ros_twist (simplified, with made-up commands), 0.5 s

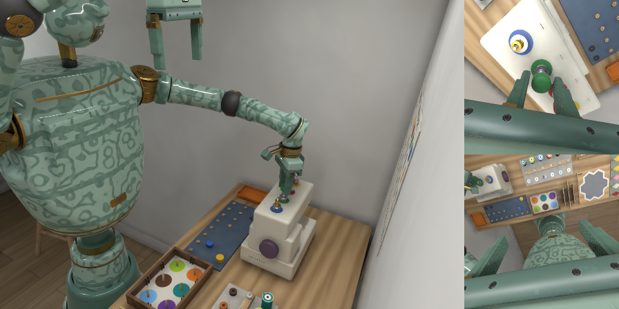R 382 11 712, 6 0 -100, 0 -100 0, 110. L 541 326 282, 0 -1 -100, -67 74 -1, 36. Base. Camera 801 -520 847, -42 78 -46, 87 50 4

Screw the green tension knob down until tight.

right_twist: {linear: {x: 0.000, y: 0.000, z: 0.000}, angular: {x: 0.00, y: 0.00, z: 0.00}}
right_gripper: {position: 0.110}
left_twist: {linear: {x: 0.001, y: 0.000, z: -0.001}, angular: {x: -0.01, y: 0.02, z: 2.02}}
left_gripper: {position: 0.036}
cmd_vel: {linear: {x: 0.000, y: 0.000}, angular: {z: 0.000}}
